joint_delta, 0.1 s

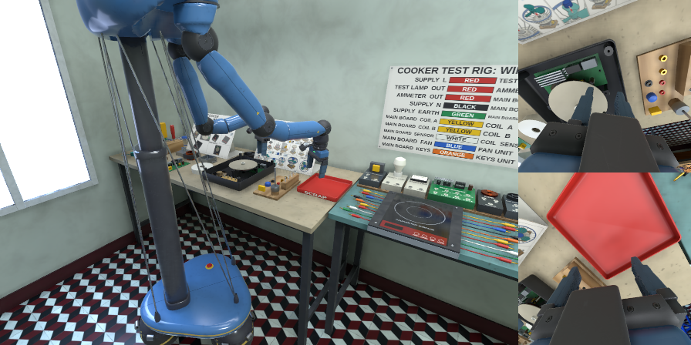R joints -7 32 55 9 -86 5, 615 -112 109, 0 16 -99, 3 -99 -16, 94. L joints -1 6 98 3 -108 6, 458 196 135, -6 -5 -100, 6 -100 5, 41. Torso joints 789. Base. Camera -112 -1142 612, 35 85 -38, 92 -39 -2

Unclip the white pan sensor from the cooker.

R502501498501501498500 L498501499499500502500 B500515494
